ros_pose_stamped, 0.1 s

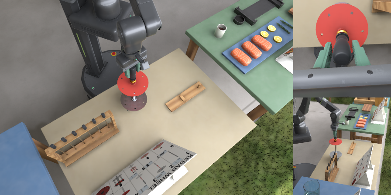R 389 -401 324, 0 0 -100, -50 -86 0, 39. Base. Camera 587 -812 1000, -13 43 -89, 93 36 3
pose: {position: {x: 0.3888, y: -0.4007, z: 0.3243}, orientation: {x: 0.966, y: -0.260, z: -0.002, w: 0.000}}
gripper: {position: 0.0388}
base: {forward: 0.0000, left: 0.0000, turn_left: 0.000}

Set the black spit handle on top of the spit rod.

pose: {position: {x: 0.3887, y: -0.4002, z: 0.3224}, orientation: {x: 0.966, y: -0.259, z: -0.001, w: 0.000}}
gripper: {position: 0.0448}
base: {forward: -0.0001, left: -0.0002, turn_left: 0.000}
